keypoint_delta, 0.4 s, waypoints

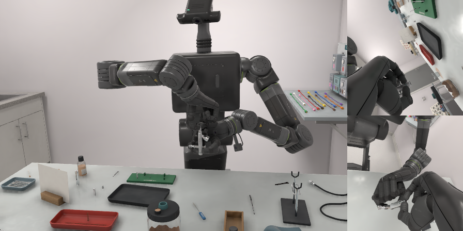R 74 283 936, 3 100 2, 74 -3 67, 0, tips 18 35 106, 19 54 108, 6 44 67, -10 41 60, -21 40 55. L 64 350 929, -37 24 -90, 92 0 -38, 0, tips 18 -35 106, 19 -55 108, 7 -45 63, -10 -43 56, -22 -42 51. Base. Camera 502, -1 24 97, 100 4 0

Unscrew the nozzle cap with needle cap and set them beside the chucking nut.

R505500500499501494482501515t500502499i500497499m500500500r500500500l500500500 L500500500501499501501499501t502480488i505520482m500500500r500501501l501500500
